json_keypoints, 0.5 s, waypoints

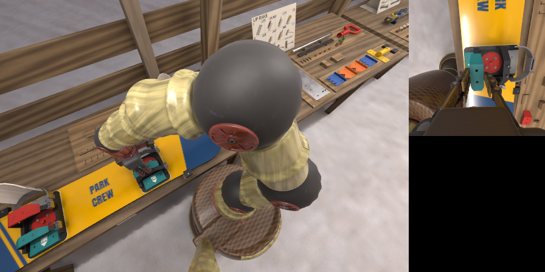R 354 235 184, 1 -1 -100, 100 -8 1, 35. Base. Camera 26 155 865, 39 -29 -88, -59 -81 0
{"arm": {"points": [352.8, 236.6, 303.5, 326.5, 237.5, 183.3, 381.2, 233.1, 183.8]}, "base": [0.0, 0.0, 0.000]}

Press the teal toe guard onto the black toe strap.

{"arm": {"points": [352.9, 236.1, 267.5, 343.9, 236.1, 147.5, 363.8, 234.5, 147.6]}, "base": [-0.1, -0.4, 0.000]}
